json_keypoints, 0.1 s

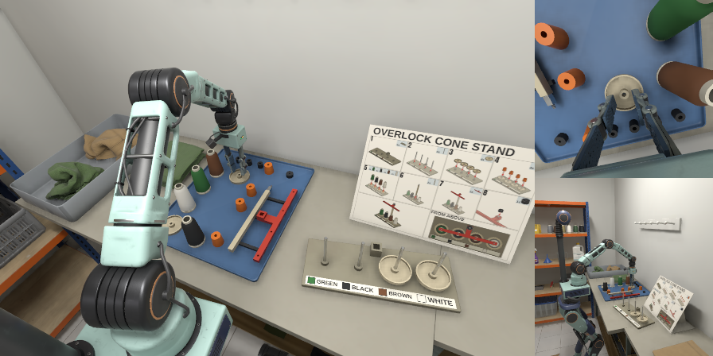R 631 103 52, 0 0 -100, 18 98 0, 34. Base. Camera -94 -318 757, 67 29 -68, 29 -95 -11
{"arm": {"points": [631.2, 102.5, 172.1, 626.3, 76.3, 52.0, 635.9, 129.3, 52.1]}, "base": [0.0, 0.0, 0.000]}

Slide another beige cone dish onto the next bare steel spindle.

{"arm": {"points": [631.0, 102.5, 155.5, 626.2, 76.3, 35.5, 635.7, 129.4, 35.6]}}
